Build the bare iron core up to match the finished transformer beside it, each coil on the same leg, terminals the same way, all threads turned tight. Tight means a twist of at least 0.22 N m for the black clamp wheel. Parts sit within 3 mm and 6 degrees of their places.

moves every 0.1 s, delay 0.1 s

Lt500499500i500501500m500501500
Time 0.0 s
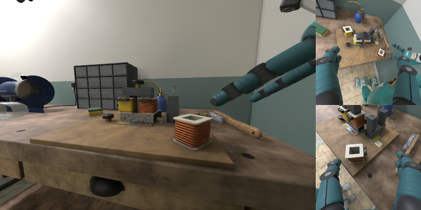C507 R535498300457562566582496558126t500425646i512574647m488574647e587529242 L445439303556564552582464456126t500575645i512426647m488426647e367462280

L500501503500501500500t500491500i500509500m500509500
L501503508500502501500t500488500i500512500m500512500
L501509517501505502500t500489500i500511500m500511500
L500517526502509503500t500492500i500511500m500511500
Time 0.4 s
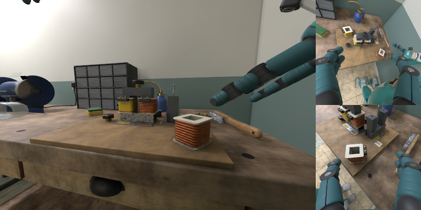C507 R535498300457562566582496558126t500425646i512574647m488574647e587529242 L445440305556565551582466453112t500565646i512436647m488436647e367462280

L499525533503513503500t500493500i500511500m500511500
L498530536504515504500t500494500i500511500m500511500
L497533538505515504500t500494500i500509500m500509500
L497533538505515503500t500494500i500504500m500504500
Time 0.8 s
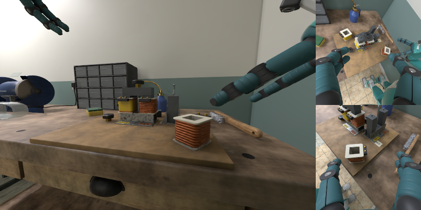C507 R535498300457562566582496558126t500425646i512574647m488574647e587529242 L445451319562566542572472437091t500557646i512449647m488449647e366472279

L497533538505516503500t500493500i500503500m500503500e500516498
L497532538506516503500t500499500i500504500m500504500e501510500
L498533538507516503500t500487500i500514499m500514499e503507504
L498532538507516502500t500497500i500501500m500501500e505504508
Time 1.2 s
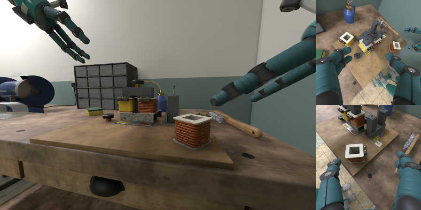C507 R535498300457562566582496558126t500425646i512574647m488574647e587529242 L444464334567566533558479422081t500551646i512452647m488452647e366479278

L499532539506515502500t500490499i500505500m500505500e506500511
L500532539507515501500t500503499i500494500m500494500e507497513
L502532539507516501500e509496516
L503532538507516501500i500495500m500495500e514499522
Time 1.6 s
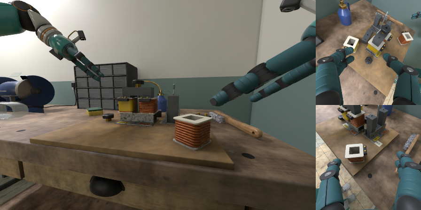C507 R535498300457562566582496558126t500425646i512574647m488574647e587529242 L443480353573566521536490407071t500545645i512457647m488457647e368480283

L505533538507516500500
L507534537506515499500
L511533533505511500500
L514530527
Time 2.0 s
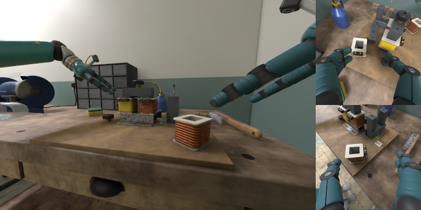C507 R535498300457562566582496558126t500425646i512574647m488574647e587529242 L445495369576564509514498401077t500548645i512453647m488453647e377482295

L513523519501501500500
L510516510
L506509504
hold
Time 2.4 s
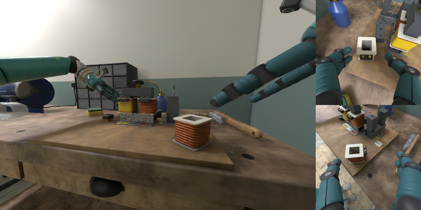C507 R535498300457562566582496558126t500425646i512574647m488574647e587529242 L450504376576564508511500401077t500548645i512453647m488453647e385487302

hold
hold
L502505502t500495500i500505500m500505500
L506511503t500490500i500506500m500506500
L511516502t500497500i500503500m500503500
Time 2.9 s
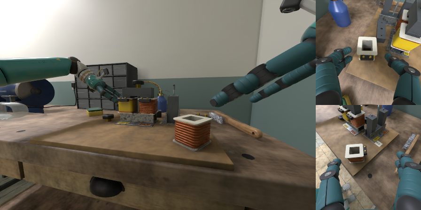C507 R535498300457562566582496558126t500425646i512574647m488574647e587529242 L450504376576564509512500401077t500548645i512453647m488453647e385488303

L513517502t500491499i500507499m500507499
L512514502t500502500i500501500m500501500
L509511501
L506506500i500498500m500498500
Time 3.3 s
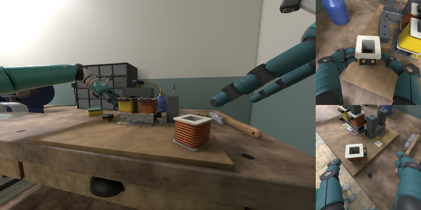C507 R535498300457562566582496558126t500425646i512574647m488574647e587529242 L455511378576564509511500401062t500539645i512460646m488460646e388492304

L502502500
Li500499500m500499500
Lt500496500i500504500m500504500
Lt500495500i500505500m500505500
Lt500495500i500505500m500505500
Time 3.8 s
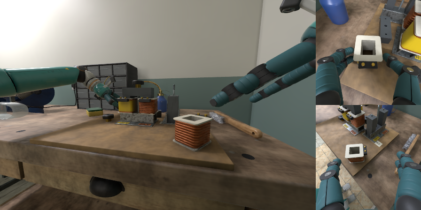C507 R535498300457562566582496558126t500425646i512574647m488574647e587529242 L457513378576564509512500401066t500542645i512459647m488459647e388493304

Lt500495500i500505500m500505500
Lt500495500i500505500m500505500
Lt500495500i500499500m500500501
Lt500495499i500504499m500504499
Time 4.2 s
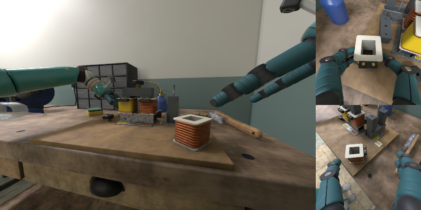C507 R535498300457562566582496558126t500425646i512574647m488574647e587529242 L457513378576564509512500401055t500536645i512464647m488464647e388493304

Lt500481495i500515497m500515497
Lt500469490i500526494m500526493
Lt500466487i500529492m500529492
L500499500t500465487i500530492m500530492
L500496500
L500492500
L500486500
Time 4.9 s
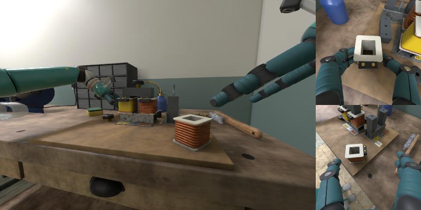C507 R535498300457562566582496558126t500425646i512574647m488574647e587529242 L457513378576564509512500401051t500534645i512465646m488465646e388492304

L500481500
L500483500
L499487500
L499492500
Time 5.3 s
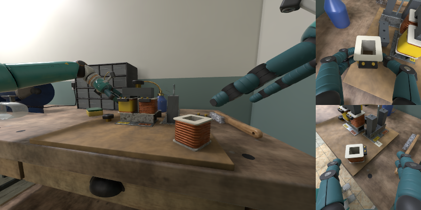C507 R535498300457562566582496558126t500425646i512574647m488574647e587529242 L457507378576564509512500401051t500534645i512465646m488465646e388490305

hold
hold
hold
L500492498500496500500
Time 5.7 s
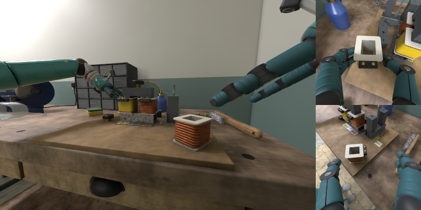C507 R535498300457562566582496558126t500425646i512574647m488574647e587529242 L457506378576564509512500401051t500534645i512465646m488465646e389489305

L500486497500490500500
L500480495500485500500
L501478493500482500500
L502477491500481500500
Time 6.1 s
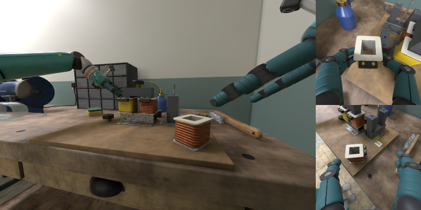C507 R535498300457562566581496558126t500425646i512574647m488574647e587529242 L457500377573564521528500404051t500534645i512465646m488465646e384486301

L504478490500481499500
L506478490500481499500
L507478489500481500500
L508479488500482500500
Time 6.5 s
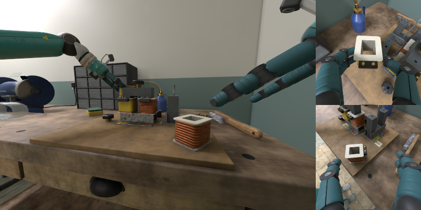C507 R535498300457562566581496558126t500425646i512574647m488574647e587529242 L459491373565564541554500416051t500534645i512465646m488465646e376476294

L510479488501482499500
L511480488501481499500e502467496
L512481488500481499500e506472501
L513482487500481500500e510493512
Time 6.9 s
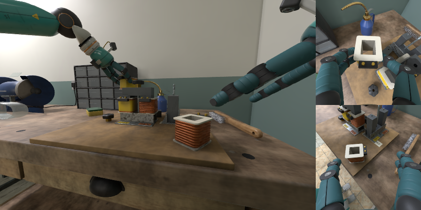C507 R535498300457562566581496558126t500425646i512574647m488574647e587529242 L463483368553564556572500431051t500534645i512465646m488465646e374461291

L514482487500481500500
L516484488500481499500
L516484488500482499500
L517484487500482500500
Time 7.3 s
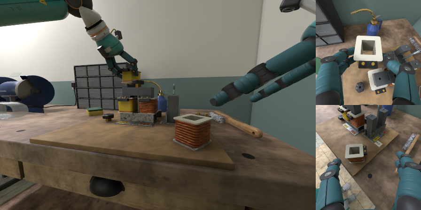C507 R535498300457562566582496558126t500425646i512574647m488574647e587529242 L468477363535564569589500454051t500534645i512465646m488465646e381461299

L518484487501481500500
L519485486501481500500
L519487486500481500500e549489529
L520488486500482501500e547480523
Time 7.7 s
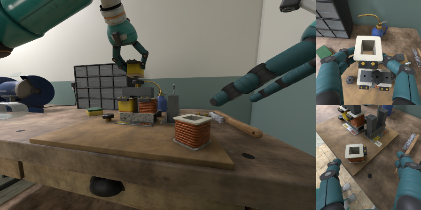C507 R535498300457562566582496558126t500425646i512574647m488574647e587529242 L476470357513563576599499484051t500534645i512465646m488465646e399465315

L520488487501482501500e544467515
L520490487501483500500e537453506
Re500501501 L519490488501483500500e533445498
L519492489501483500500e537446493
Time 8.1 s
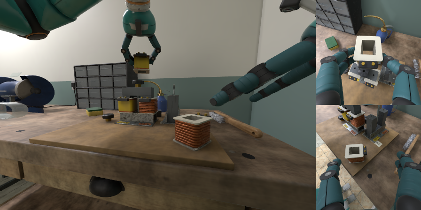C507 R535498300457562566582496558126t500425646i512574647m488574647e586529242 L484467353491563577599500511051t500534645i512465646m488465646e417451321

L521491489501482500500e540448490
L522494488501482500500e544456488
L522495488501482500500e546463486
L522498489500482500500e547471485
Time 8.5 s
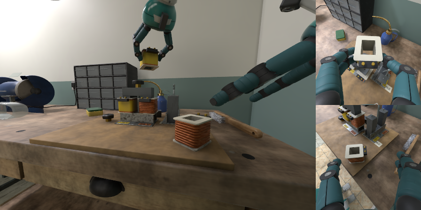C507 R535498300457562566581496558126t500425646i512574647m488574647e586529242 L492465348470563572593500538051t500534645i512465646m488465646e434430318

L523498491501482500500e547477484
L523501491501482500500e548484484
L523504492501482500500e547490484
L522506493501482500500e545494484
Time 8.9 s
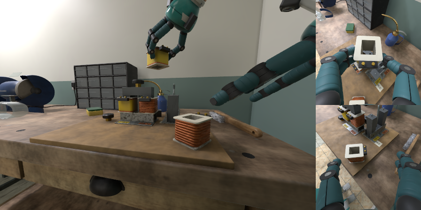C507 R535498300457562566582496558126t500425646i512574647m488574647e586529243 L501465344451562561578500562051t500534645i512465646m488465646e454420311

L521509494501482500500e544499484
L520511496500482500500e543505485
L519514497500482501500e543511485
L516515499501482501500e542514485
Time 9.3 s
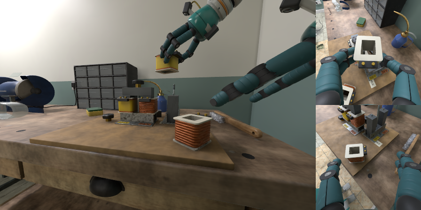C507 R535498300457562566582496558126t500425646i512574647m488574647e586529242 L510471342436562545558500582051t500534645i512465646m488465646e473420304

L514517500501482500500e539517486
L511519501500482500500e535522488
L508521502500482500500e535526488
L505519502501486500500e526523491
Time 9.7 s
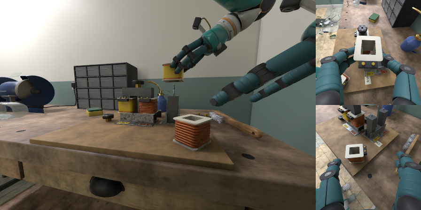C507 R535498300457562566582496558126t500425646i512574647m488574647e586529242 L515479342425562525532501595051t500534645i512465646m488465646e490428299

L503513501501492500500e516516495
L500508500501496500500
hold
hold
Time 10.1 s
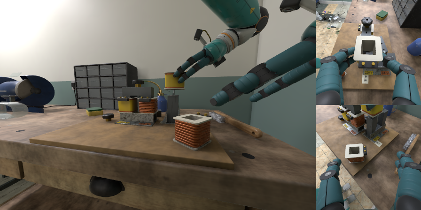C507 R535498300457562566582496558126t500425646i512574647m488574647e586529242 L516485342423562517521499598051t500534645i512465646m488465646e497435296

hold
L500502501
L499505503
L499508505501500501500
L499508505
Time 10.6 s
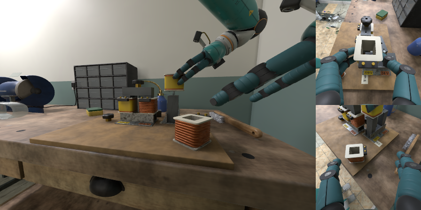C507 R535498300457562566582496558126t500425646i512574647m488574647e586529242 L516486343423562517521499598051t500534645i512465646m488465646e497436297

L500507502501501501500
L500506500
L500506499
L500508500
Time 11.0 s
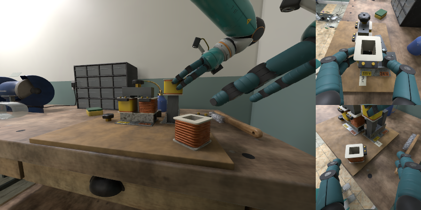C507 R535498300457562566582496558126t500425646i512574647m488574647e586529242 L515490344423561518522498598051t500534645i512465646m488465646e498438297

L500513500
L500519500
L500522500
L500521500
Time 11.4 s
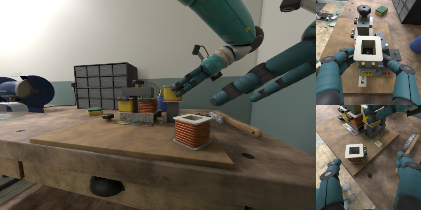C507 R535498300457562566582496558126t500425646i512574647m488574647e586529242 L515496344423561518522498598051t500534645i512465646m488465646e498441298

L500515500
L500511500
L500506500
L500504500
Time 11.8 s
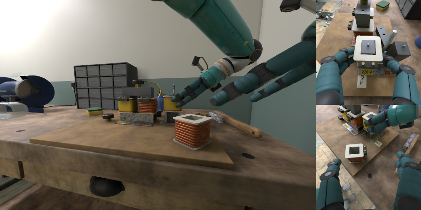C507 R535498300457562566582496558126t500425646i512574647m488574647e586529242 L515504344423561518522498598051t500534645i512465646m488465646e499445299

hold
hold
L500501500t500473492i500523495m500522495
L500500500t500491498i500508499m500508499
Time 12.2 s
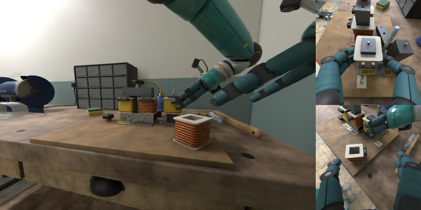C507 R535498300457562566582496558126t500425646i512574647m488574647e586529242 L515505344423560518522498598051t500534645i512465646m488465646e499446300

Lt500501500i500499500m500499500
Lt500502500i500498500m500498500
Lt500503500i500497500m500497500
Lt500504500i500496500m500496500
Lt500506500i500496500m500495500
Lm500497500
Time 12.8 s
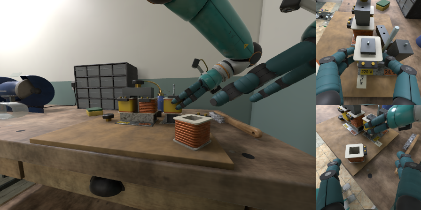C507 R535498300457562566582496558126t500425646i512574647m488574647e586529242 L515505345422560518522498598059t500538645i512461647m488462646e499446300

Rt500501500i500499500m500499500 Li500499500
Rt500509500i500491500m500491500 L502496499
Rt500512500i500488500m500488500 L504490498i500499500
Rt500511500i500489500m500489500 L503479499500504499500t500509501i500491500m500491500
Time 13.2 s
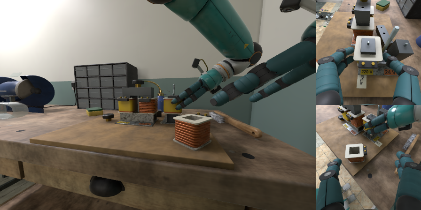C507 R535498300457562566582496558126t500428646i512571647m488571647e586529242 L515504344422560518522498598066t500542645i512459647m488459646e499446299

Rt500508499i500490499m500490499 L498467501499510498500t500517501i500483500m500483500
Rt500507500i500496500m500496500 L487460503499514498500t500525500i500476500m500476500e477447494
Rt500505500i500496500m500496500 L475461506499516498500t500518500e465443496
Rt500499501i500497500m500497500 L465465509499517498500e450449505
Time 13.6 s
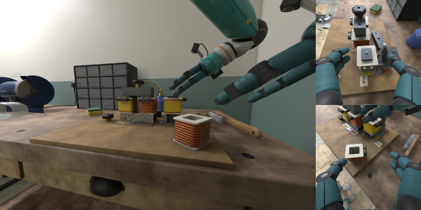C507 R535498300457562566581496558099t500441646i512557647m488557647e586529242 L514492345427562528534499594097t500558646i512444647m488444647e494432297

Rt500511502i500486501m500486501 L459470512498517498500e437460513
Rt500501500i500499500m500499500 L454476513498517498500e431470515
Rt500514499i500490500m500490500 L451481514498517498500e426480514
Rt500497498i500506499m500506499 L450485514498517499500e423491514
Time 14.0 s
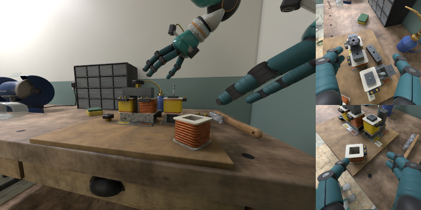C507 R535498300457562566581496558085t500447647i512549647m488549647e586529242 L497479350438565544557499582117t500568646i512434647m488434647e468413301

Rt500496499i500505499m500505499 L450488514497517499500e422500511
L451493515497517499500e422509508
L451500515498518499500e422520506
Ri500501500m500501500 L453504515498517499500e427525500
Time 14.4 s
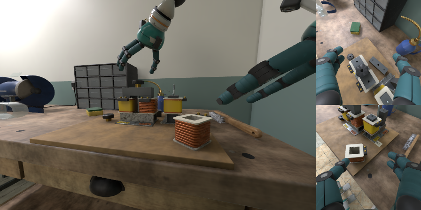C507 R535498300457562566581496558092t500445646i512554647m488554647e586529242 L476474356454568556577500564117t500568646i512434647m488434647e435412306

L457508514498515499500e436529496
L467508510498512500500e451526494
L478504507499507500500
L488502504499503500500
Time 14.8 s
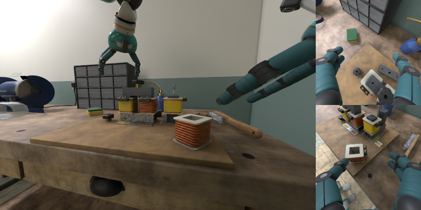C507 R535498300457562566581496558094t500444646i512555646m488555646e587529242 L459477362469570564590500544117t500568646i512434647m488434647e407424305

L496500501500501500500
hold
L500500500500500500500
hold
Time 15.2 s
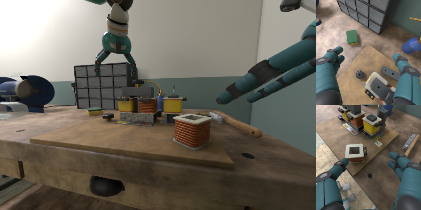C507 R535498300457562566581496558094t500444646i512555646m488555646e586529243 L456477363471571565591500541117t500568646i512434647m488434647e403426304

hold
B499502498
B497508492
B495515484
B493522477
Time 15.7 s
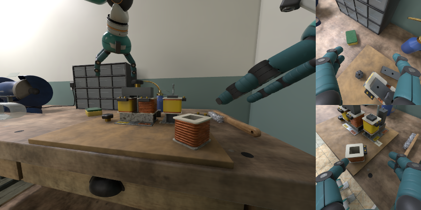C507 R535498300457562566581496558094t500444646i512555646m488555646e587529243 L456477363471571565591500541117t500568646i512434647m488434647e402426303

B491528471
B489531468
B489533466
B489533466
